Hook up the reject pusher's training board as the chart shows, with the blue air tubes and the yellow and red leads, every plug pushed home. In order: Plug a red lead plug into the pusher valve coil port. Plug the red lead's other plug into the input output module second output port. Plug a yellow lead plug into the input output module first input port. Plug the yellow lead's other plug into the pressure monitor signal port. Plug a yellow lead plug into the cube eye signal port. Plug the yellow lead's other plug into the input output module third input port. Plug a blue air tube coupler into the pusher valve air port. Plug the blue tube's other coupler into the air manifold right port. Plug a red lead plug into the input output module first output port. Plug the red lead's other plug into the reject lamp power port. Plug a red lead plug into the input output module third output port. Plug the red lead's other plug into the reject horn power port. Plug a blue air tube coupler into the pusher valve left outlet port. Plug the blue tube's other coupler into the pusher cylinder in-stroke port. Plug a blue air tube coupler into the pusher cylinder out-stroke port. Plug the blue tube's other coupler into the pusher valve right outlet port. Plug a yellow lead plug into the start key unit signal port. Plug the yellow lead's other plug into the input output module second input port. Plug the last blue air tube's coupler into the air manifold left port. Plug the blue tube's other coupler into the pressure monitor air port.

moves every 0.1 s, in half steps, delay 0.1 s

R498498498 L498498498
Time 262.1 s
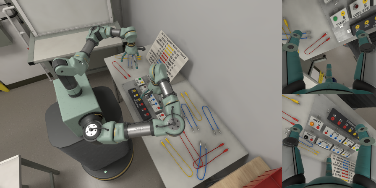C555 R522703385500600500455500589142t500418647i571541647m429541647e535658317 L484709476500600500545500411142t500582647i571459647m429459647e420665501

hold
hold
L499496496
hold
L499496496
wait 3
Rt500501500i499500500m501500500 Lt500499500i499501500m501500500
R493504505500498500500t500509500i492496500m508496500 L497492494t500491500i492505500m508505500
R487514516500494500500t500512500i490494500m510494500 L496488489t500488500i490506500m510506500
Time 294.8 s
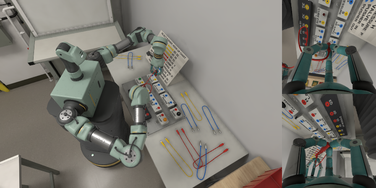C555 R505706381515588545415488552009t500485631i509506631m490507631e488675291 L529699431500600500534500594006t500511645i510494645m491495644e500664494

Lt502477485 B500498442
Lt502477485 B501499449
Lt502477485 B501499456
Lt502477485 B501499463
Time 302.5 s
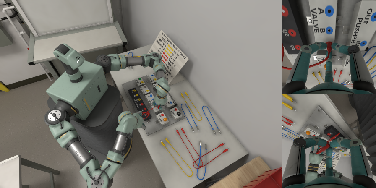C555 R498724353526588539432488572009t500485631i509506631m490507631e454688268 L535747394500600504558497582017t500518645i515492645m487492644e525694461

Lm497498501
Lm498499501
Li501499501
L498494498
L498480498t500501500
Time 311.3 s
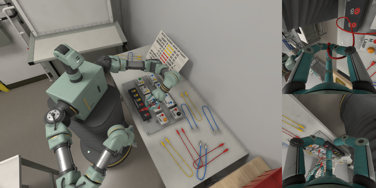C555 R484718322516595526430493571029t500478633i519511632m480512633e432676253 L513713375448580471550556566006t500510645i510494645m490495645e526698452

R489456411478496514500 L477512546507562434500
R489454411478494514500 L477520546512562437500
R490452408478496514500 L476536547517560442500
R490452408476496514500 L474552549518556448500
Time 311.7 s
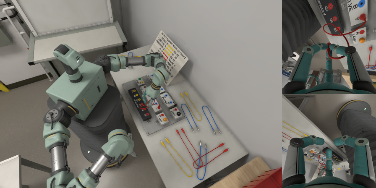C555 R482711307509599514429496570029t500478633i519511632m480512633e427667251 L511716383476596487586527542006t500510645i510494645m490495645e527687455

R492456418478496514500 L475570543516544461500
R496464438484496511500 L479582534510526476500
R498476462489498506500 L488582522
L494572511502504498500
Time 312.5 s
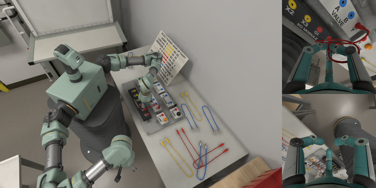C555 R480703290500600500427500568029t500478633i519511632m480512633e422656252 L508737392500600500599500516006t500510645i510494645m490495645e526690458

hold
hold
hold
hold
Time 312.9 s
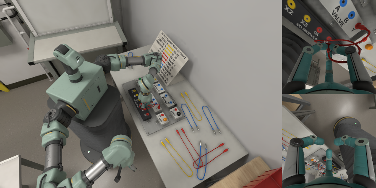C555 R480703290500600500427500569029t500478633i519511632m480512633e423656252 L508737392500600500599500516006t500510645i510494645m490495645e526690458

hold
R498498502
R499498504
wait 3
L505502517
L511508529
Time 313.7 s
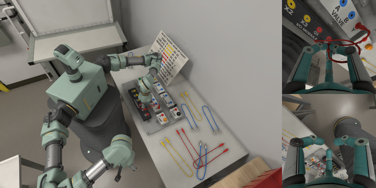C555 R480703290500600500427500569029t500478633i519511632m480512633e423656252 L508737392500600500599500516006t500510645i510494645m490495645e526690458

L511518531498500502500
L508524521
L503526506
L497524494
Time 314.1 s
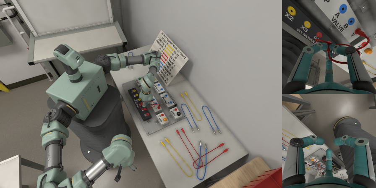C555 R480703291500600500427500568029t500478633i519511632m480512633e423656252 L509740396499600499599501516006t500510645i510494645m490495645e524691464

L491516485
L488508478
L487500472
L487498472
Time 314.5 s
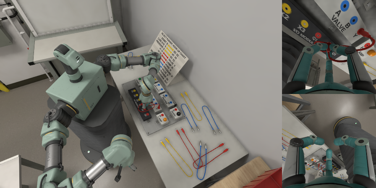C555 R481703290500600500427500569029t500478633i519511632m480512633e423656252 L509743394499600499599501516006t500510645i510494645m490495645e524694462

L488498478
L491498485
L498496502
L505496515
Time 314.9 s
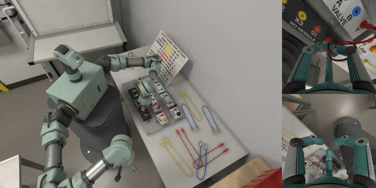C555 R480703290500600500427500569029t500478633i519511632m480512633e423656252 L507743390499600499599501516006t500510645i510494645m490495645e526694457

L505500517
L502504510
L498508502
L498508498
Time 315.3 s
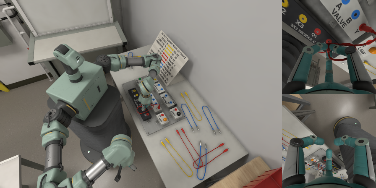C555 R480703290500600500427500568029t500478633i519511632m480512633e423656252 L508744392499600499599501516006t500510645i510494645m490495645e525694459

L498508498
L498508500
L498506502
hold
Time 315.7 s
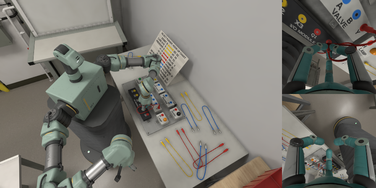C555 R480703290500600500427500569029t500478633i519511632m480512633e423656252 L508745391499600500599501516006t500510645i510494645m490495645e525695459

hold
hold
L500508500
L498512500
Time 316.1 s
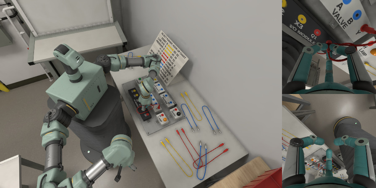C555 R480703290500600500427500569029t500478633i519511632m480512633e423656252 L508745392499600500599501516006t500510645i510494645m490495645e525695460

L498516500
L498520500
R500498500 L498524500
L498528500t500478486i472516478m528515478
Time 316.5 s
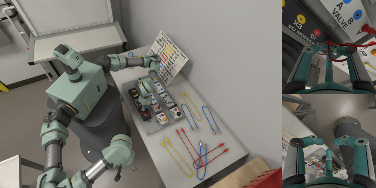C555 R480703290500600500427500569029t500478633i519511632m480512633e423656252 L508746392499600499599501516006t500510645i510494645m490495645e525696460

Li472517477m528515477
L498520500t500477485m529515477
Li471517476m529516477
hold
Lt500477484i470518475m530516475
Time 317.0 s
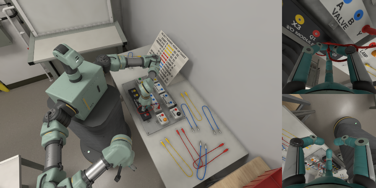C555 R480703290500600500427500569029t500478633i519511632m480512633e423656252 L508747392499600499599501517006t500510645i510494644m490495644e525697460

hold
L498512500
L498502500
L498498500t500480487i473516478m527515479
Lt500492495i486508491m514507491
L498498500t500507501i503499500m497498500
Lt500512502i509495502m491494502
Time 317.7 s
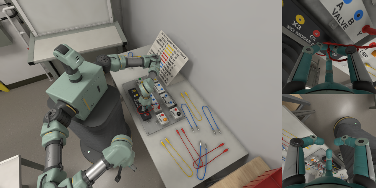C555 R481703290500600500427500569029t500478633i519511632m480512633e423656252 L508747392499600500599501516006t500510644i510494645m490495645e525696460

Lt500512502i510494502m490493502
Li509494502
Lt500502501i503498501m497498501
hold
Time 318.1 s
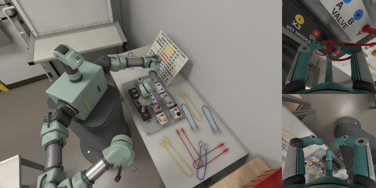C555 R481703290500600500427500569029t500478633i519511632m480512633e423656252 L508747391499600499599501516029t500523646i519489647m481489646e525697460

Lt500499500
L498496500
L498488500
L498474500
L498450500
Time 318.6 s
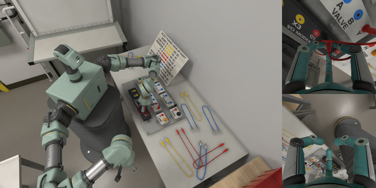C555 R481703290500600500427500569029t500478633i519511632m480512633e423656252 L508747392499600499599501516030t500523647i520489647m480488647e525696460

L498422500
L498398500
L498378500
L498376502
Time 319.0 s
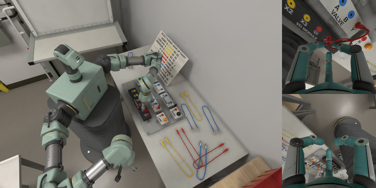C555 R481703290500600500427500569029t500478633i519511632m480512633e423656252 L508734391499600499599501516030t500523647i520488647m480488647e526690459

L498384502
L498404502
L498426500
L498450500
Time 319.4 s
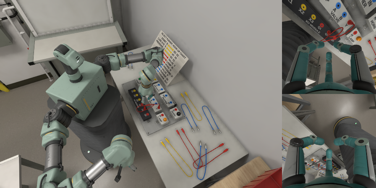C555 R481703290500600500427500569029t500478633i519511632m480512633e423656252 L508716392499600499599501516030t500523647i520488647m480488647e527677457

L498472500
hold
hold
hold
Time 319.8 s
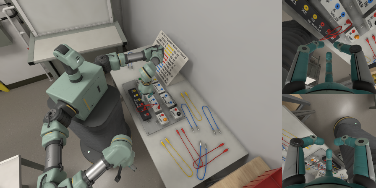C555 R481703290500600500427500569029t500478633i519511632m480512633e423656252 L508711391499600499599501516030t500523647i520488647m480488647e528673456

hold
Lt500509503i507496503m493496503
Lt500527506i524486505m476487505
Lt500547502i540477502m460477502
Lt500545497i542476497m458476497
Lt500529495i529483494m471483494
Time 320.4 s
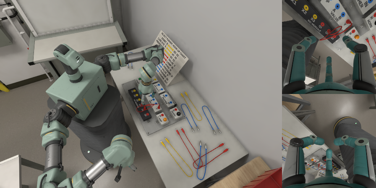C555 R481703290500600500427500569029t500478633i519511632m480512633e423656252 L508711391499600499599501516100t500560652i549471652m451472652e528673456

Lt500516495
Lt500508498
hold
Ri501500501 Lt500501500
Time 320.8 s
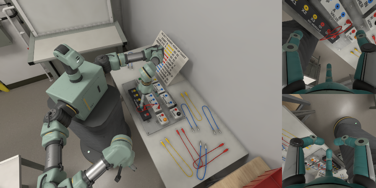C555 R481703290500600500427500569029t500478633i519511632m480512633e423656252 L508711391499600499599501516142t500583646i570459647m430459646e528673456

Rt500496503i504502504m497501503 Lt500498500
Rt500481512i517509512m484509512
Rt500460516i535520516m465520516 Lt500499500
Rt500454510i543524510m458525510
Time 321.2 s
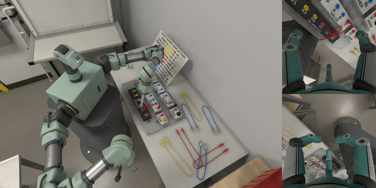C555 R481703290500600500427500569052t500466642i529517641m470517641e423656252 L508711391499600499599501516142t500582646i571459646m429459646e528673456

Rt500465502i535520502m465520502
Rt500478497i519511497m481511497
hold
hold
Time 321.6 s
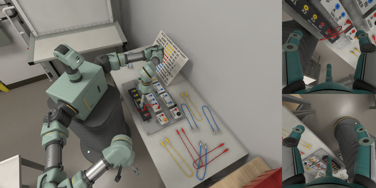C555 R481703290500600500427500569142t500421647i569540647m430540647e423656252 L508711391499600499599501516142t500582646i571459646m429459646e528673456

R502490502t500501500i499500500m501500500 L503500493500498500500t500498500i498501500m502501500
R508484501t500515500i492495500m508495500 L509502482500496500500t500489500i491506500m510505500
R518480501t500514500i490494500m510494500 L524508461500490500500t500488500i489506500m511506500
R528484499t500510499i491495499m509494499 L537514441500486500500t500490500i490506500m510506500
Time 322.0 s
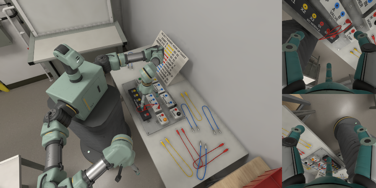C555 R481702290500600500427500569132t500428647i565537647m435538647e423655252 L509712390499600499598501518133t500575647i564463647m436463647e528673455

R540490497t500505499i491495499m509495499 L553522416500480498500t500493500i490506500m510506500e514520425
R550494496t500504500i490495500m510494500 L562528400500476498500t500495500i490506500m510506500e511520411
R556498495t500504500i490494500m511494500 L568532387500474498500t500495500i490506500m510506500
R558502496t500506500i489494500m511494500 L572534384500472498500t500494500i490506500m510506500
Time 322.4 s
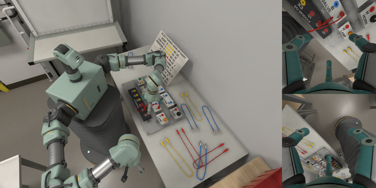C555 R489701290500600500427500569108t500436646i553531647m447530646e428653254 L518715376499600500596501529107t500565647i552470647m449470647e530675445

R558502496t500507500i490494500m511494500 L573532382500472498500t500492500i490506500m510506500
R559504498t500508500i490494500m511494500 L573532382500472498500t500491500i490506499m510506499
R556506497t500508500i490494500m511494500 L572532384500474498500t500491500i490506494m510506494
R554508497t500509500i490494500m510494500 L569532391500474498500t500491500i490506490m510506490
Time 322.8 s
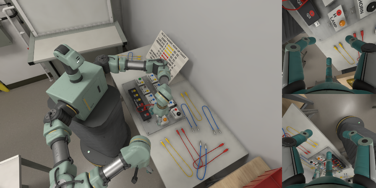C555 R499702289499600500427499569083t500445646i541524647m460523646e435653258 L530721356499600500590501544081t500555647i540477646m461477646e530677427

R548506498t500509500i490494500m510494500 L561528404499476496500t500492500i489506488m511506488
R540506499t500512500i490494500m510494500 L551524418499480496500t500489495i490506492m510506492
R530504499t500512500i489494500m510494500 L538518439498486498500t500488491i490505496m510505496
R522502500t500512500i489494500m510494500 L527514457498490498500t500489488i492504498m508504498
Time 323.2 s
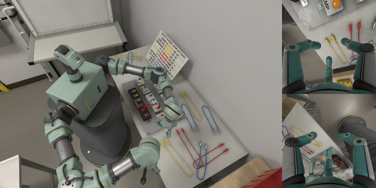C555 R507703288499600500427499569056t500458647i529517647m472516647e441653262 L540726340499600501584500555052t500542644i526485634m474485634e527678410

R513500502t500512500i495497500m504497500 L516508475t500488490i495503499m505503499
Rt500512500i496497500m504498500 L508504488500496498500t500490495
Rt500503500i498499499 Lt500493498
Rt500502499i492496498m508496498 Lt500495499
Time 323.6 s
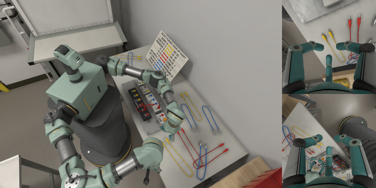C555 R509704287500600500427500568034t500473647i521512647m479512647e444654263 L543728335500600500581500558033t500528633i520489633m480489632e525678403

Rt500503500i499500500m501500500 Lt500501501
Rt500504499i497498499m503498499 Lt500498500
Rt500508497i493495496m508495496 Lt500497500
Rt500500501i501500500m499500500
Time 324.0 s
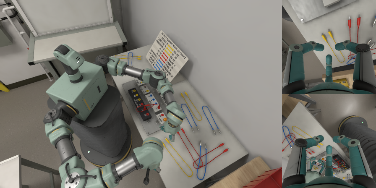C555 R509704288500600500427500569026t500476646i517510646m483510646e444654263 L544728335500600500581500558031t500525633i520489632m480489632e525678403

Rt500503500i497498499m503498499
Rt500499502i506504503m494504503
Rm495503502
L499496504
hold
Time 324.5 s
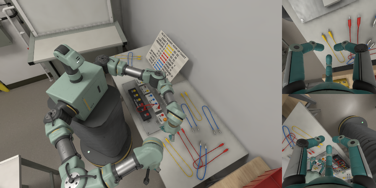C555 R509704288500600500427500569026t500478646i518510646m483510646e444654263 L543728335500600500581500558029t500522633i520489632m480489632e525678403

hold
L498510502
L498528502
L496558503
L496584501500498500500
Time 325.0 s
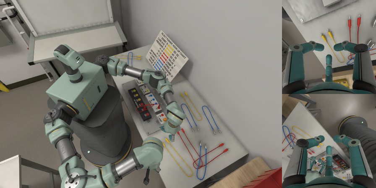C555 R509704288500600500427500569029t500477647i519511647m481511647e444654263 L544730335500600500581500558029t500522633i520489632m480489632e525679403

L498606500
L498616500e485586492
L498610502e484576491
L496600503e485562492
